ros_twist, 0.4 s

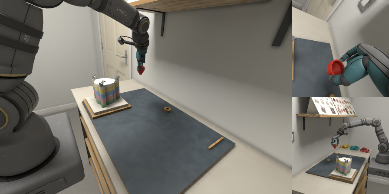R 531 173 249, 0 0 -100, 73 69 0, 23, tips 13 14 104, 13 63 105, 5 38 53. Base. Camera 169 -379 409, 53 72 -45, 82 -57 5

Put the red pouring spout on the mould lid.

twist: {linear: {x: -0.192, y: 0.198, z: -0.024}, angular: {x: 0.00, y: -0.01, z: -0.09}}
gripper: {position: 0.008}
thumb: {thumb_x: 0.000, thumb_y: 0.000, thumb_z: 0.000}
index: {index_x: 0.000, index_y: 0.000, index_z: 0.000}
middle: {middle_x: 0.000, middle_y: 0.000, middle_z: 0.000}
cmd_vel: {linear: {x: 0.000, y: 0.000}, angular: {z: 0.000}}
